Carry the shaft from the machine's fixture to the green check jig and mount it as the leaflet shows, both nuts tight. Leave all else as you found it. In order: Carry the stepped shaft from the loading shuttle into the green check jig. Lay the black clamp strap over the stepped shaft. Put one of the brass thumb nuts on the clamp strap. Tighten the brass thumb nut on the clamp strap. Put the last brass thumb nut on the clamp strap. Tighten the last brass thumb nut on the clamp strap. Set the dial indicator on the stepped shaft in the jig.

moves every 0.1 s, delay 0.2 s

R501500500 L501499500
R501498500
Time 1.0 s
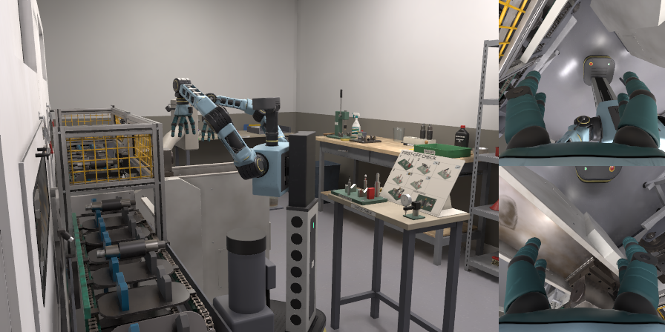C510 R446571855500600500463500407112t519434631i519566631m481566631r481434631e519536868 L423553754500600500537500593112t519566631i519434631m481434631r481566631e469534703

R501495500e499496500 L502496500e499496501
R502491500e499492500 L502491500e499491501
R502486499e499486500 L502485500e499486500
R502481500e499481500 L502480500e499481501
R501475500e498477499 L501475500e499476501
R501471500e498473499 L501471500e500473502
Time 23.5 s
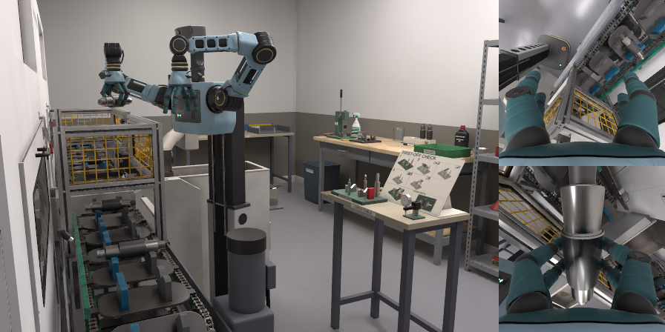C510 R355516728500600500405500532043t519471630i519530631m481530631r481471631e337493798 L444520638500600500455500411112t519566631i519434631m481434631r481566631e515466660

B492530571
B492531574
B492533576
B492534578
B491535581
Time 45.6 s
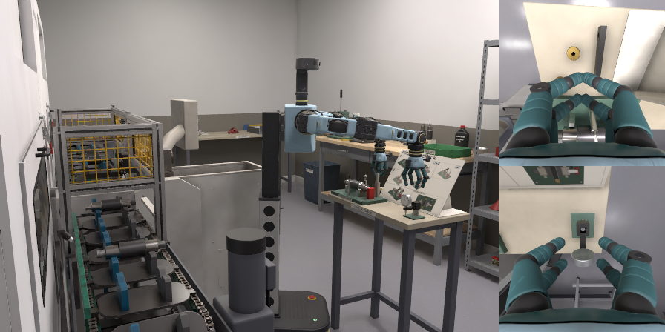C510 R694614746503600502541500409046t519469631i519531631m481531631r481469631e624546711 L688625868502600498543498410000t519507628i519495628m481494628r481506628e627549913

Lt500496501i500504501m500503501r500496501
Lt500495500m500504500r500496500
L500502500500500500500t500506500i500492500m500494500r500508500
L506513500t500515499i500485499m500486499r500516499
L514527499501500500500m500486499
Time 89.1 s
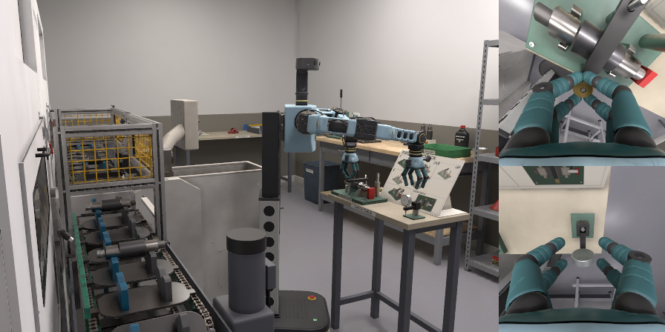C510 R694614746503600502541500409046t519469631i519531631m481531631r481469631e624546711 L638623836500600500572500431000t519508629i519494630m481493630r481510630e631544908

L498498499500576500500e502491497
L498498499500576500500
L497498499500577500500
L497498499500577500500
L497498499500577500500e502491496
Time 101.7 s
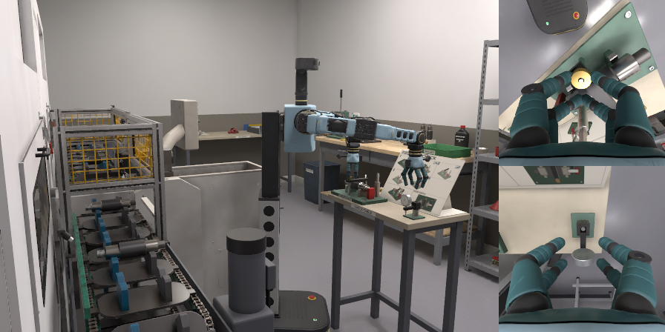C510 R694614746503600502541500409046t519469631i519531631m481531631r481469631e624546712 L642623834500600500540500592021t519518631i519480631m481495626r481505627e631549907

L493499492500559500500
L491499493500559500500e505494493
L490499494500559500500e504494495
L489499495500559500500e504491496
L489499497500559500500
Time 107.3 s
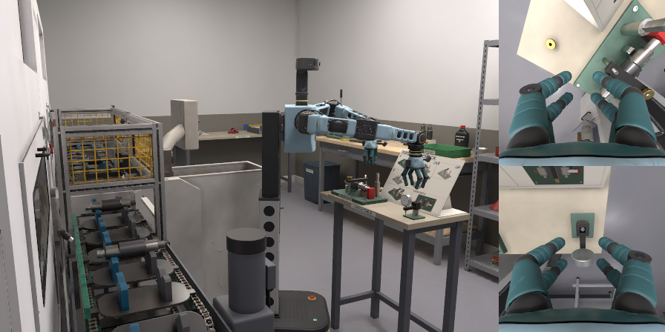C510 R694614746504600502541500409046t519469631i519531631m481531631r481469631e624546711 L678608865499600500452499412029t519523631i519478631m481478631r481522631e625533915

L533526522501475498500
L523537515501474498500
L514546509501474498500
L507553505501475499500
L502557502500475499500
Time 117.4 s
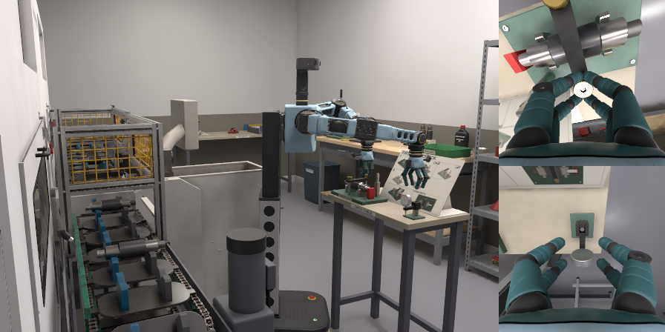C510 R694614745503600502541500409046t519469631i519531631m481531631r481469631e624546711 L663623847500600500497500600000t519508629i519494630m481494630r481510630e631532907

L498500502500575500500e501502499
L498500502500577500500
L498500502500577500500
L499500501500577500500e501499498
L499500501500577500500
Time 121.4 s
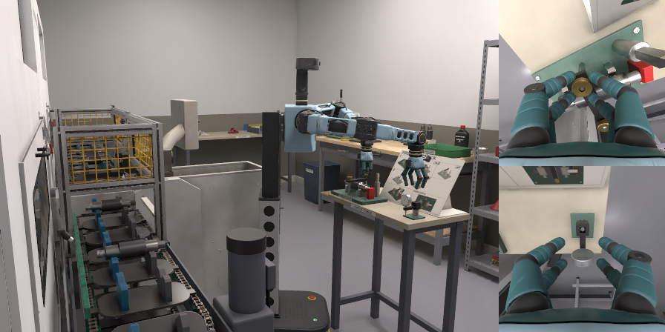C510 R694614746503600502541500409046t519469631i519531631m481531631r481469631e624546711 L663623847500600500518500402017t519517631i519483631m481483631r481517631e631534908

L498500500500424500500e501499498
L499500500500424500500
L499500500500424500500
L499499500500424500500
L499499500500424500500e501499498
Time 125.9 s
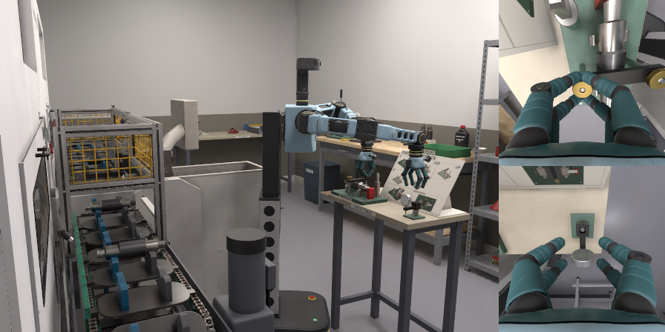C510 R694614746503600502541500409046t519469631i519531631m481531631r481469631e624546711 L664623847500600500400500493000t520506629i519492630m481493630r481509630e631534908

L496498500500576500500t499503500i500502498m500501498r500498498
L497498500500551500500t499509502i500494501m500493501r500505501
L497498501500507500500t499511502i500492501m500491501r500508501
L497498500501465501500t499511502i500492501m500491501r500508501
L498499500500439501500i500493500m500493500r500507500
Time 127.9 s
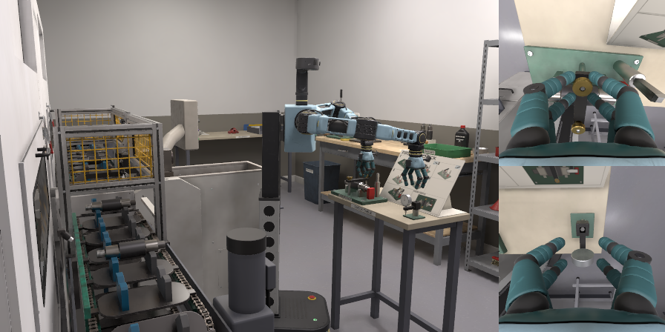C510 R694614746503600502541500409046t519469631i519531631m481531631r481469631e624546711 L663623847500600500556500417018t519517631i519483631m481483631r481517631e631534908

L499499500500424500500
L499499500500424500500e501500499
L499500500500424500500
L499500500500424500500
L498500500500424500500e501499498
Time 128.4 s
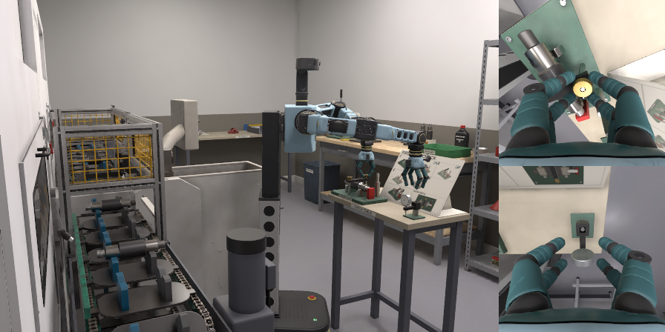C510 R694614746503600502541500409046t519469631i519531631m481531631r481469631e624546711 L663623847500600500600500507018t519517631i519483631m481483631r481517631e631534908

L498499500500424500500
L499499500500424500500
L499499500500424500500t500495500i500505500m500505500r500496500
L499499500500424500500e501500499
L499500501500437500500t500495500m500505500r500496500
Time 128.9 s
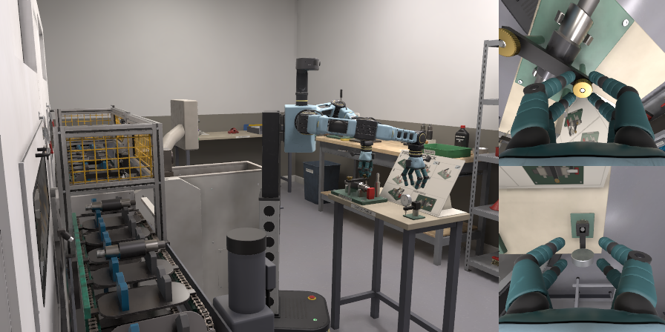C510 R694614746503600502541500409046t519469631i519531631m481531631r481469631e624546711 L663623847500600500544500590017t519517631i519483631m481483631r481517631e631533908

L499500501500459500500t500495500i500505500m500505500r500496500
Lt500495500i500505500m500500499r500501500
Lt500495500m500499500
L498499500t500500499i500505500
Lt500501500i500505500
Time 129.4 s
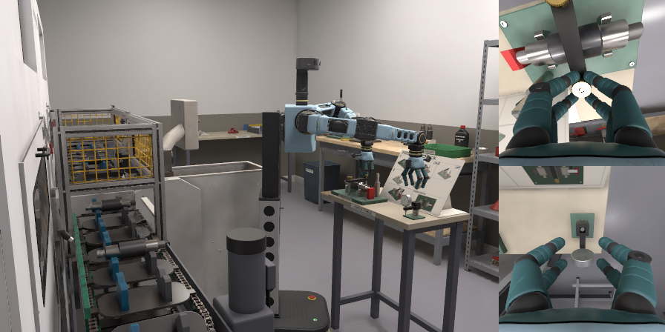C510 R694614746503600502541500409046t519469631i519531631m481531631r481469631e624546711 L663623847500600500479500598003t519509631i519490631m481487631r481513631e631533908

Lt500498499i500503499m500503499r500498499
L499499500500504500500t500494498i500507496m500508497r500492497
L499500500500523500500t500491497i500510494m500512495r500488496
L499499500500546500500t500492497e501498498
L499499500500563500500t500495498i500507497m500508497r500493498
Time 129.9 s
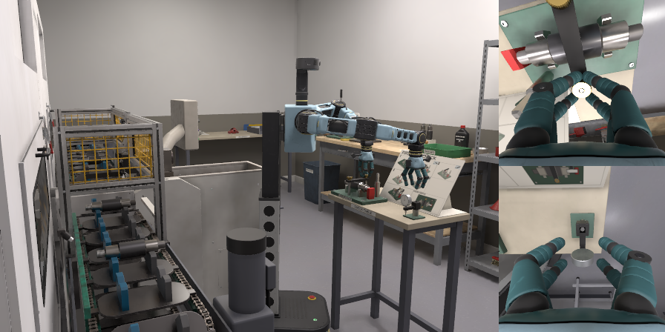C510 R694614746503600502541500409046t519469631i519531631m481531631r481469631e624546711 L663623847500600500484500599000t519507630i519493630m481488631r481512630e631533908

L498499500500572500500t500495498i500509496m500508497r500492497
L498499500500575500500t499494497i500510495m500509496r500491496
L498499500500576500500t499493497i500511495m500510496r500490496e501500499
L498499500500576500500
L498499500500576500500i500511495m500510496
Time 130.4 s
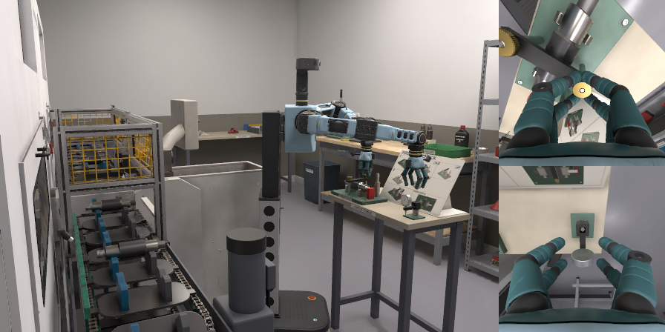C510 R694614746503600502541500409046t519469631i519531631m481531631r481469631e624546711 L663623847500600500570500571000t519506630i519493630m481490630r481511630e631533908

L498499500500576500500
L498499500500576500500e501499498
L498499500500576500500
L498498500500576500500
L498498499500576500500
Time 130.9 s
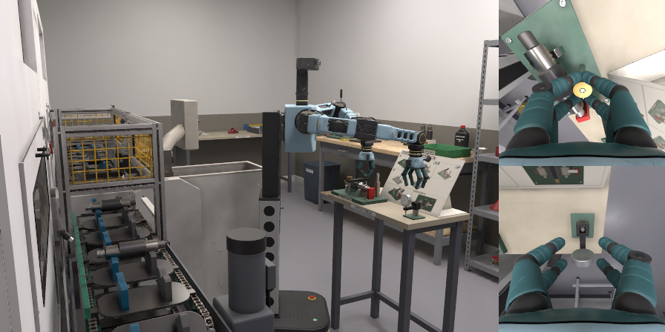C510 R694614746503600502541500409046t519469631i519531631m481531631r481469631e624546711 L663623847500600500597500475000t519506630i519493630m481491630r481511630e631533908

L498499499500576500500
L498499499499576500500e501501499
L497498499499576500500r500490496
L497498499500576500500
L497498499500576500500
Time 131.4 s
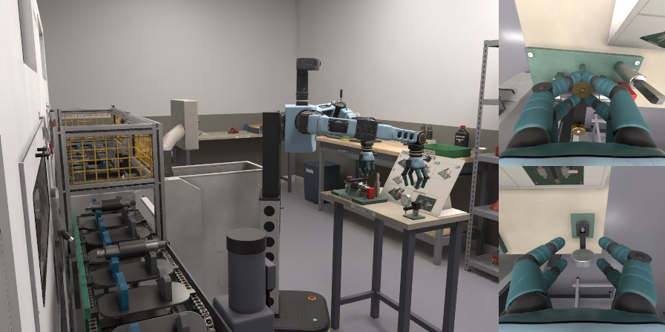C510 R694614746503600502541500409046t519469631i519531631m481531631r481469631e624546711 L664623847500600500528500404000t519505630i519493630m481491630r481511630e631534908

L497498500500576500500e501499498
L497498500500576500500
L497498500500576500500
L497498500500576500500
L497499500500576500500e501501499
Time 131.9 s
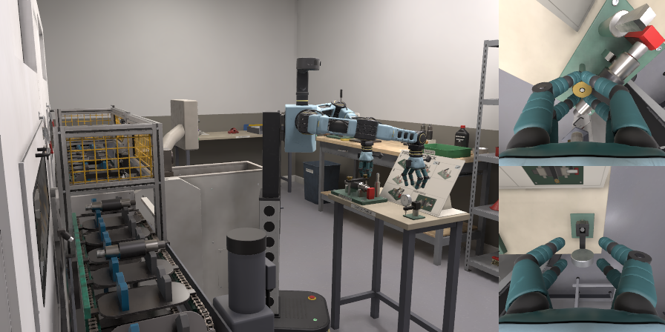C510 R694614746503600502541500409046t519469631i519531631m481531631r481469631e624546711 L664623847500600500439500421000t519505630i519493630m481491630r481510630e631534908

L497499501500576500500
L497498501500576500500
L497498501500576500500e501499498
L497498501500576500500t499498499i500507497m500506497r500495498
L498498501500569500500t499506500i500498499m500498499r500502500
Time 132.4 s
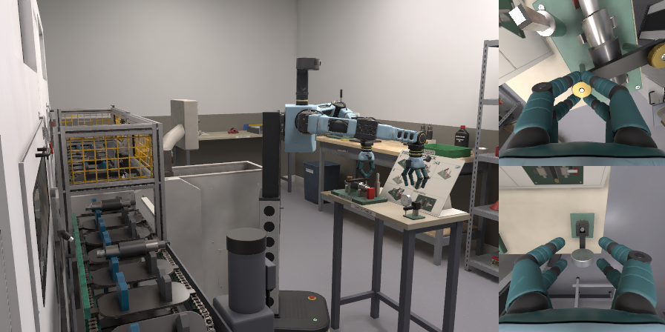C510 R694614746503600502541500409046t519469631i519531631m481531631r481469631e624546711 L663623847500600500403500523000t519505630i519493631m481491630r481510630e631534908

L498498501501530500500t499511501i500491500m500493500r500506501
L498498501501485500500t499512501i500491500r500507501
L498499500500449500500t500509501i500492500m500494501r500506501e502500497
L499500500500432500500t500503501m500496501
L500500500500426500500i500499500m500499500r500501500
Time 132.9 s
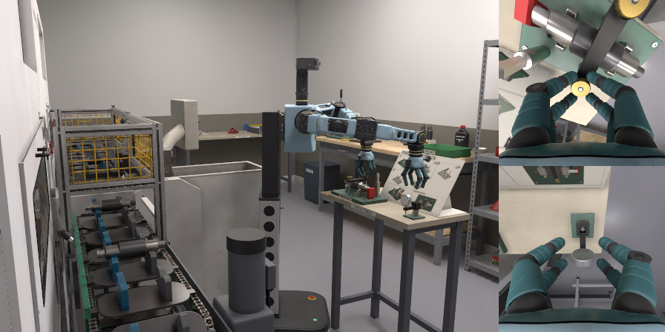C510 R694614746503600502541500409046t519469631i519531631m481531631r481469631e624546711 L663623847500600500414500551016t518517631i519484631m481484631r481516631e630534908

L499500500500425500500t500499500e501500498
L499499500500424500500m500501500
L499499500500424500500
L499499500500424500500e501500499
L499500500500424499500
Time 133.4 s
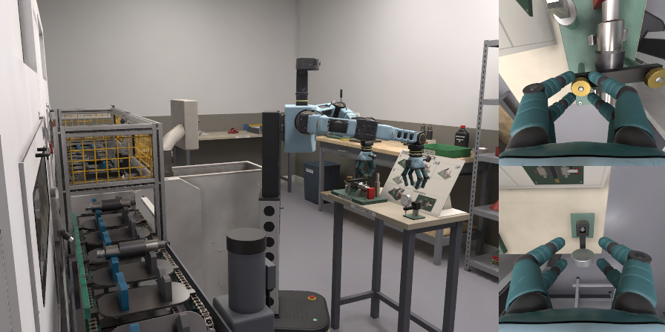C510 R694614746503600502541500409046t519469631i519531631m481531631r481469631e624546711 L663623847500600500412500452017t519517631i519483631m481483631r481517631e631534908

L499500500500424499500
L498500500500424499500e501498498
L498499500500424500500
L499499500500424500500
L499499500500424500500
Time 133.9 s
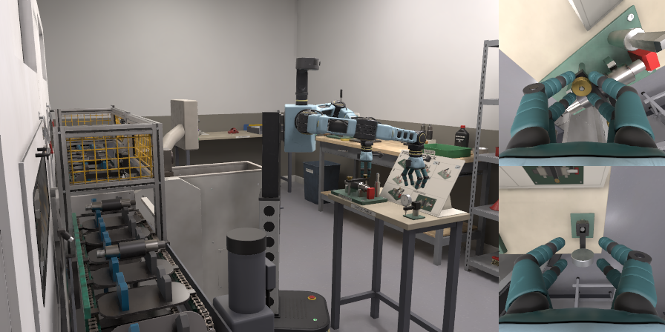C510 R694614746503600502541500409046t519469631i519531631m481531631r481469631e624546711 L663623847500600500497500400017t519517631i519483631m481483631r481517631e631533908

L499499500500424500500
L499500500500424500500e501498498
L499500500500424500500
L499500500500425500500
L499499500500424500500
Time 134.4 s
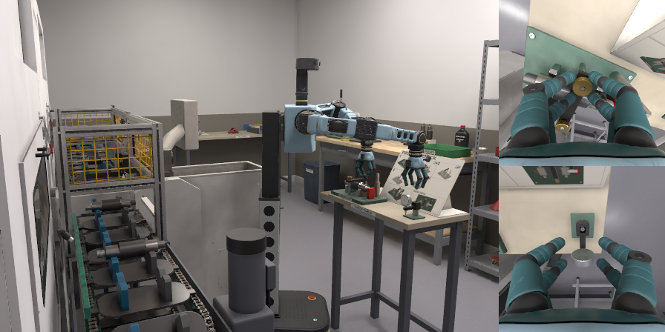C510 R694614746503600502541500409046t519469631i519531631m481531631r481469631e624546711 L663623847500600500579500439017t519517631i519483631m481483631r481517631e631534908

L499499500500424500500
L498499501500424500500e501498498
L498499501500424500500
L499499500500424500500
L499500500500424500500
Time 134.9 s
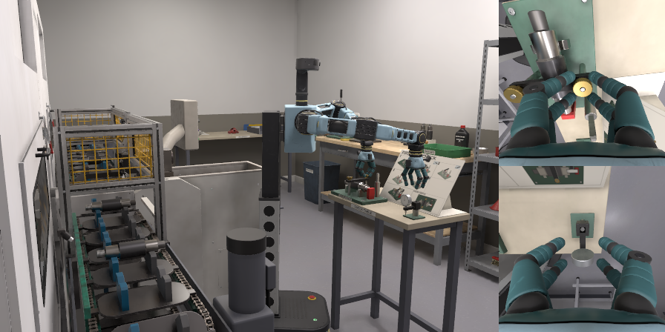C510 R694614746503600502541500409046t519469631i519531631m481531631r481469631e624547711 L663623847500600500593500537017t519517631i519483631m481483631r481517631e631534908

L499500500500424500500t500495500i500504500m500505500r500495500
L499500500500424500500e502499497
L499499500500428500500t500495500m500505500
L499499500500448500500t500495500i500504500m500501500r500498500
L498499500500470500500t500495500i500504500m500499500r500501500
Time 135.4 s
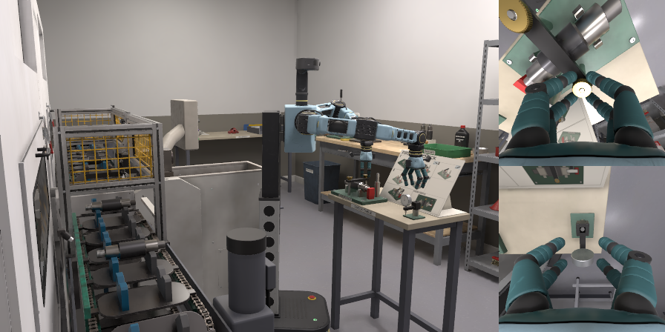C510 R694614746503600502541500409046t519469631i519531631m481531631r481469631e624546711 L663623847500600500504500600010t519512631i519486631m481487631r481513631e631533907

Lt500499500
Li500504500
Li500504500
Lt500501500i500504500
Lt500497499i500502499m500505499r500497499
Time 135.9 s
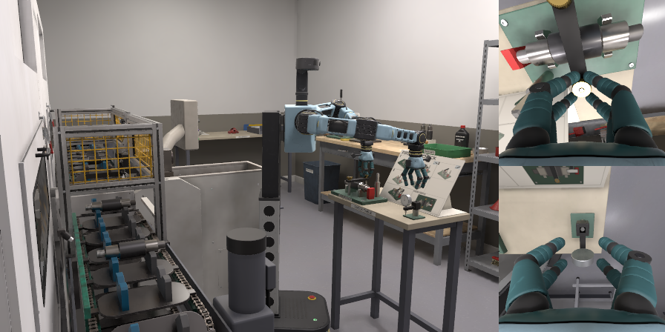C510 R694614746503600502541500409046t519469631i519531631m481531631r481469631e624546711 L663623847500600500478500598003t519510631i519491631m481485631r481514631e631533907

L499500501500513500500t500493498i500507497m500510497r500491497
L499500501500535500500t500492497i500510495m500513495r500488496
L499500501500556500500t500495498i500507497m500509497r500491497
L499499500500568500500i500507497m500508496r500492497
L498499500500573500500t500496498i500508496m500509496r500491496e501498498
L498499500500575500500t500495497i500509495m500511495r500489495
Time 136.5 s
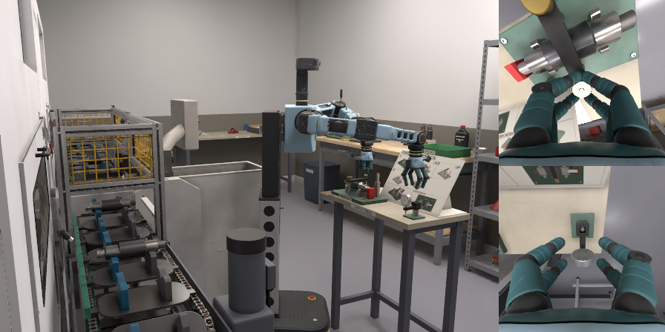C510 R694614746503600502541500409046t519469631i519531631m481531631r481469631e624546711 L663623847500600500516500599000t519506630i519493630m481489631r481511631e631534908

L498499500500576500500t500494497i500510495
L498499500500576500500
L498499500500576500500
L498499500500576500500e502500497
L498499500500576500500
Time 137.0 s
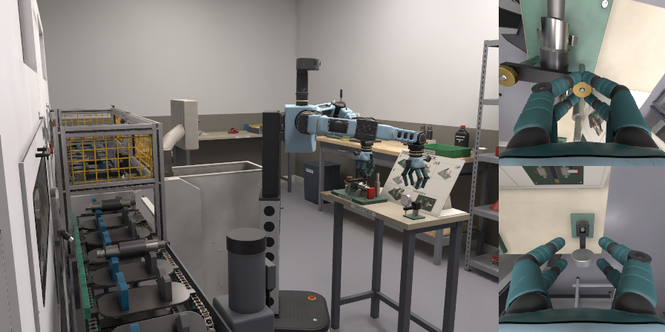C510 R694614746503600502541500409046t519469631i519531631m481531631r481469631e624546711 L663623847500600500593500537000t519506630i519494630m481490630r481511630e631534908

L498498500500576500500m500510495r500488495
L499498500500576500500m500509496
L499498499500576499500i500509496e501501499
L498498499500576499500
L498498499500576500500
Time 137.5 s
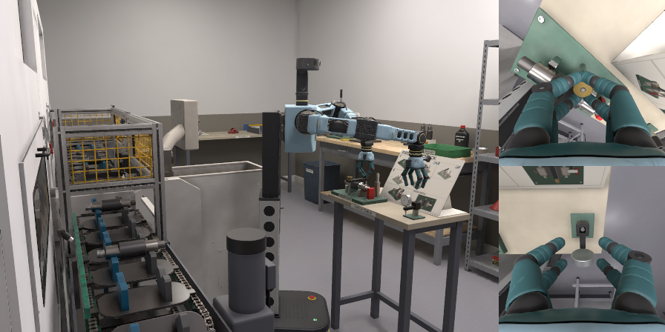C510 R694614746503600502541500409046t519469631i519531631m481531631r481469631e624546711 L663623847499600500579501438000t520504629i519494629m481492629r481510630e631534908

L498498499500576500500e501498498
L498498499500576500500
L497498499500577500500
L497498499500577500500
L497498499500576500500
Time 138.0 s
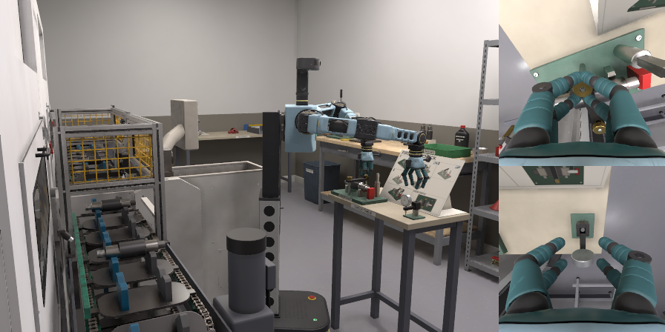C510 R694614746503600502541500409046t519469631i519531631m481531631r481469631e624546711 L663623847500600500486500401000t520504629i519494630m481492630r481509630e631533908

L497498500500576500500e501499498
L497498500500576500500
L497498500500576500500
L497498500500576501500
L497498500500576501500
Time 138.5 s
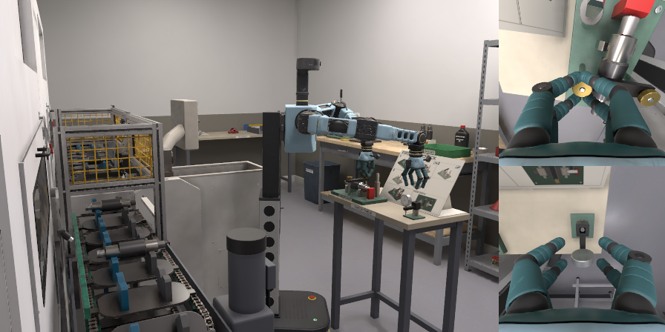C510 R694614746503600502541500409046t519469631i519531631m481531631r481469631e624546711 L664623847500600500412501453000t520504629i519494630m481492630r481509630e631534908

L497498500500576500500t499498499i500507496m500507497r500493497e501498498
L497498501500576500500t499509502i500496500m500496500r500503500
Lt499520502i500483501m500485501r500515501
L497498501500510500500t499523502i500479501m500481501r500519501
L498499500500470500500t499520501i500479501m500481501r500519501
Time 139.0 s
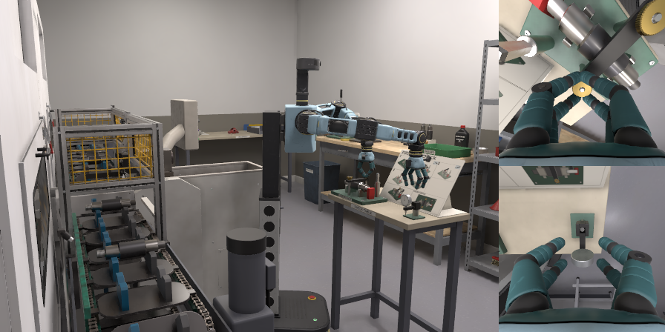C510 R694614746503600502541500409046t519469631i519531631m481531631r481469631e624546711 L663623847500600500420500561000t519507630i519491630m481489630r481510630e631533908

L499500500500445500500t500509500i500489500m500490500r500510500
L500500500500435500500t500503500i500496500m500496500r500504500
L500499500500432500500e502499497
L499499500500431500500m500501500
L498499500500431500500
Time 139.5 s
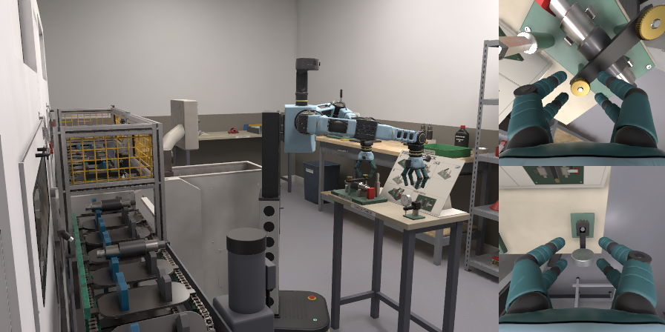C510 R694614746503600502541500409046t519469631i519531631m481531631r481469631e624546711 L663623847500600500402500520041t519529631i519471631m481471631r481529631e631534908

L498500500500431500500
L499500500500431500500e501501499
L499500500500431500500
L499499500500431499500
L499499500500431499500e501498498
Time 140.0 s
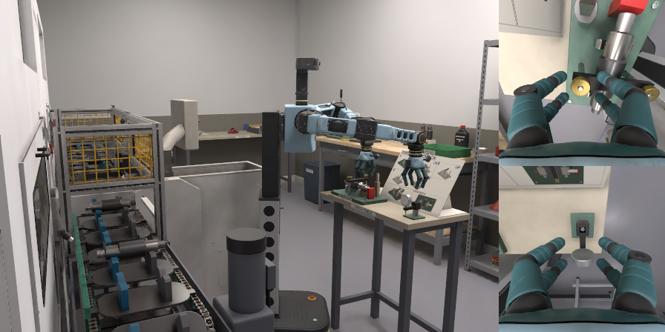C510 R694614746503600502541500409046t519469631i519531631m481531631r481469631e624546711 L663623847500600500421500439041t519529631i519471631m481472631r481529631e631534908

L499499500500431499500
L499499500500431500500
L499500500500431500500
L499500501500431500500e501499498
L499500501500431500500
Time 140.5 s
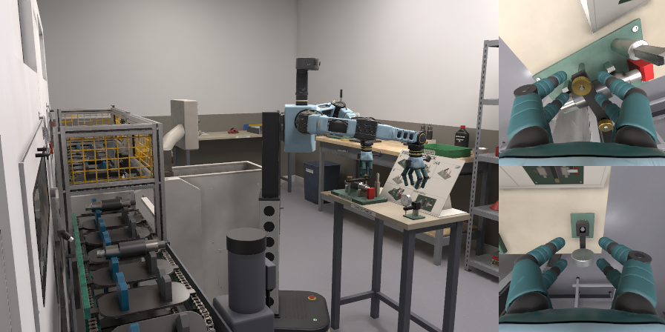C510 R694614746503600502541500409046t519469631i519531631m481531631r481469631e624546711 L663623847500600500513500401041t519529631i519471631m481472631r481529631e631534908

L498499500500431500500
L498499500500431500500
L499499500500442500500
L499499500500462500500
hold
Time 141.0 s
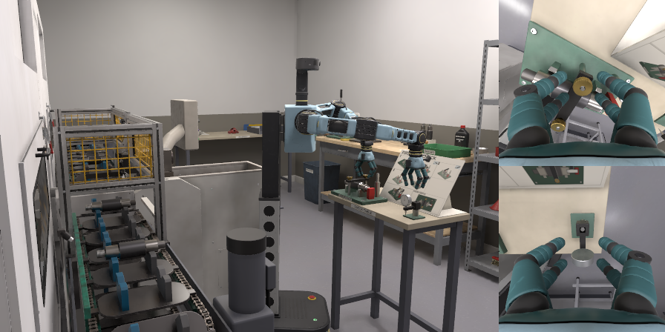C510 R694614746503600502541500409046t519469631i519531631m481531631r481469631e624546711 L663623847500600500588500453041t519529631i519471631m481472631r481529631e631534908

hold
hold
hold
L497501491
L496503484t500494500i500506500m500506500r500494500
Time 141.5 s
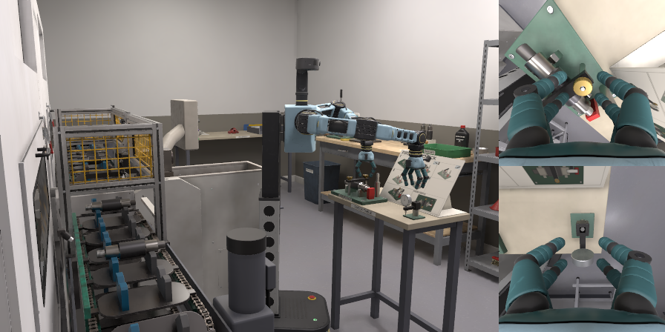C510 R694614746503600502541500409046t519469631i519531631m481531631r481469631e624546711 L663623847500600500597500475041t519529631i519471631m481472631r481529631e631534908

L496503484t500488500i500512500m500512500r500488500
L497501489t500488500i500512500m500512500
Lt500497500i500503500m500502500r500497500
L498499499t500493497i500512496m500511496r500489496
Lt500482491i500529485m500525486r500475487
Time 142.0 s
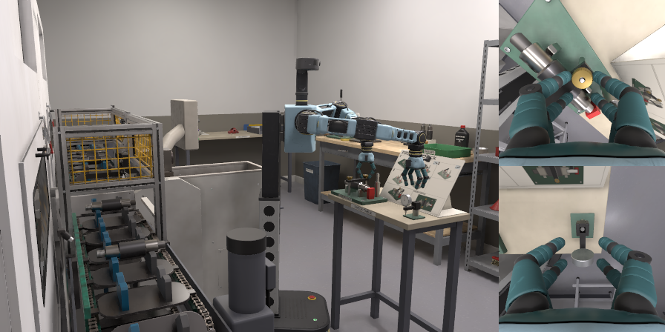C510 R694614746503600502541500409046t519469631i519531631m481531631r481469631e624546711 L662624843500600500597500475025t519520632i519479632m481482631r481519631e633534905

Lt500472484i500541473m500538474r500462475
Li500540474m500530479r500470480
L498499500500503500500t500470485i500541473m500525483r500475483e501497498
L496498501500517500500e500495499
L493498502500534500500
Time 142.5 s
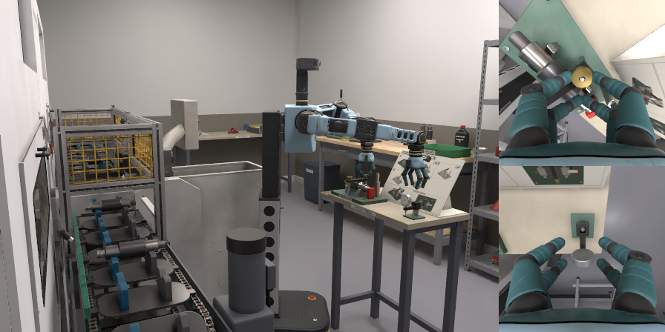C510 R694614746503600502541500409046t519469631i519531631m481531631r481469631e624546711 L662624843500600500597500475022t519519630i519481630m481496624r481505625e633534905

L492498503500547499500
L491499505500554499500
L492498506500556499500
L493498507501557500500
L494498508501557500500e496498506
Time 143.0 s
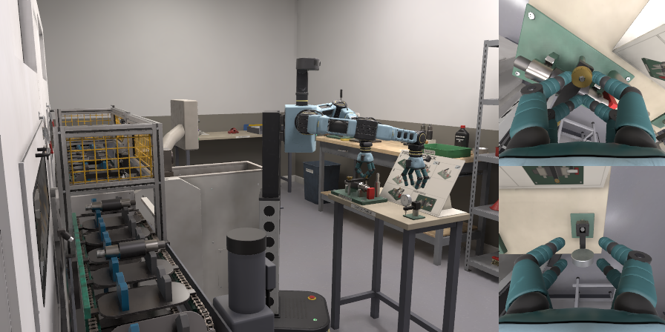C510 R694614746503600502541500409046t519469631i519531631m481531631r481469631e624546711 L660624844500600500572500431022t519519630i519481630m481496625r481505625e632534906

L495498509500557500500e496497505
L497498509500557500500
L498498510500557500500
L499498510500557500500
L501498509500557499500
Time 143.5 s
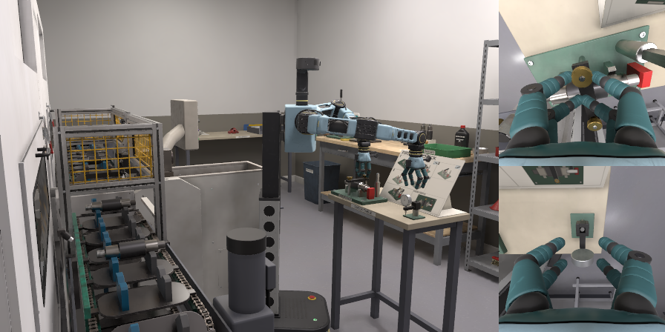C510 R694614746503600502541500409046t519469631i519531631m481531631r481469631e624546711 L659624847500600500502500400022t519519630i519481630m481496625r481505625e630533909

L502498509500557499500
L504498508500557500500e498497502
L505498507500557500500
L506498506500556500500
L506498505500550500500
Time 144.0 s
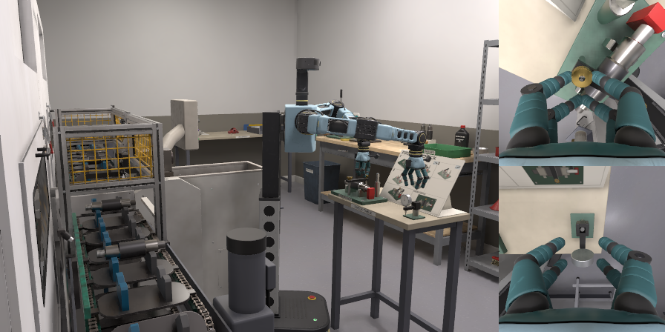C510 R694614746503600502541500409046t519469631i519531631m481531631r481469631e624546711 L660624850500600500437500422022t520519630i519481630m481496625r481505625e628533911

L505498503500544500500
L505498502500540500500
L505498502499538500500t499471486i501542473
L505498501499537500500e501499499
L504498501499535500500e502498497
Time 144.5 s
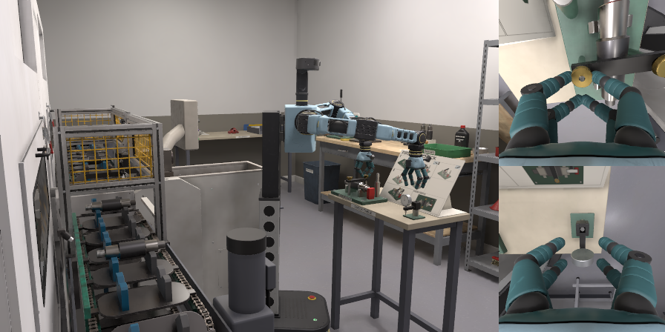C510 R694614746503600502541500409046t519469631i519531631m481531631r481469631e624546711 L662624852500600501402500479022t520519630i519481630m481496625r481505625e629533910

L503498500500526500500i501542473
Li501542473
Li501542473
Li501542473
Li502542473
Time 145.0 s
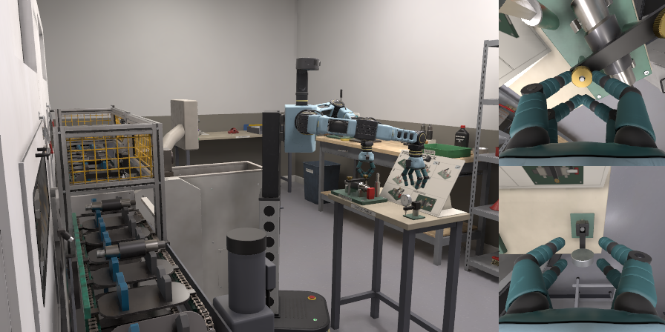C510 R694614746503600502541500409046t519469631i519531631m481531631r481469631e624546711 L664624852500600501402500521022t520519630i519481630m481496625r481505625e629533910

Li502542473
L499498501499506500500i502542473
L501498500499517500500i502542473
L503498499500527500500i502542473
L504498499500533500500i502542472
L503498499500529500500i502542472
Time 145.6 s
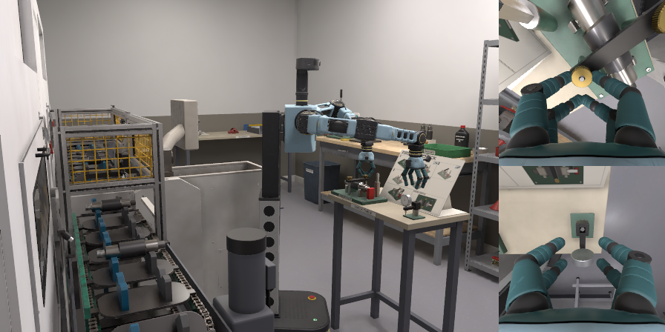C510 R694614746503600502541500409046t519469631i519531631m481531631r481469631e624546711 L665624851500600500405500530022t520519630i519481631m481496625r481505625e629533910

L502498499500520500500t498471486i502542472
Li502542472
Li502542472
Li502542472
Li502542472
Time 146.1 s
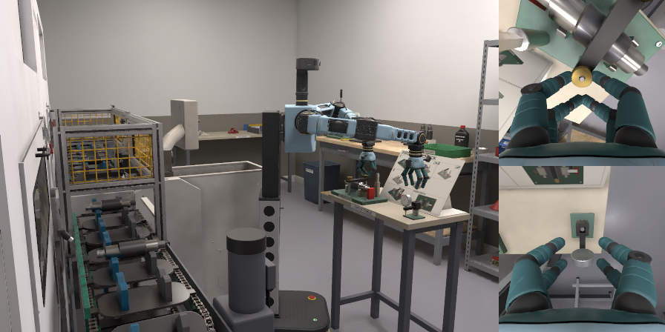C510 R694614746503600502541500409046t519469631i519531631m481531631r481469631e624546711 L666624851500600501417500556022t520519630i519481630m481496625r481505625e630534909

L499498501499502500500i502542472
L500498500499511500500i502542472
L501498499500521500500i503542472
L502498497500529500500i503542472
L502498497500530500500i503542472
